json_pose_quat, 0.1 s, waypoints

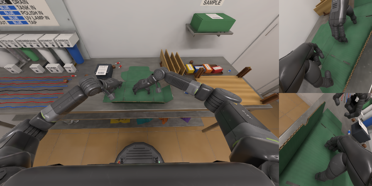R 495 -26 16, 8 1 -100, 5 100 1, 83, tips 14 -3 124, 22 96 125, 4 95 125, -12 96 121, -27 97 106. L 465 145 81, 16 2 -99, -82 56 -12, 24, tips 17 -19 106, 16 -74 107, 6 -43 75, -10 -40 66, -22 -39 60. Base. Head -1 51. Camera 83 0 574, 59 -1 -80, -2 -100 0
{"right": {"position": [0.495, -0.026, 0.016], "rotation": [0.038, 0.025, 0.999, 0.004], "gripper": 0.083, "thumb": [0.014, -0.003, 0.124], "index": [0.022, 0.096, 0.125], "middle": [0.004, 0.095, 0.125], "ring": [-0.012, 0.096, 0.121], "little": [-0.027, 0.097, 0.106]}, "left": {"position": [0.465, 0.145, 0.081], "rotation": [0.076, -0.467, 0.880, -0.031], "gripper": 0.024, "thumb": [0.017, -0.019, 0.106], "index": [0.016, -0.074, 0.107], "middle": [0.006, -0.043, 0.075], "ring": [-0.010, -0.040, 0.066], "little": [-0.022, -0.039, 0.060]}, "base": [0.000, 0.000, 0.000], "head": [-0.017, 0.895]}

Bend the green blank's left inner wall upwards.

{"right": {"position": [0.492, -0.031, -0.003], "rotation": [0.028, 0.027, 0.999, 0.008], "gripper": 0.068, "thumb": [0.017, 0.002, 0.125], "index": [0.021, 0.094, 0.125], "middle": [0.004, 0.094, 0.126], "little": [-0.027, 0.096, 0.106]}, "left": {"position": [0.476, 0.189, 0.076], "rotation": [0.078, -0.319, 0.944, -0.033], "middle": [0.006, -0.044, 0.074], "ring": [-0.010, -0.040, 0.067], "little": [-0.021, -0.039, 0.060]}, "head": [-0.025, 0.890]}
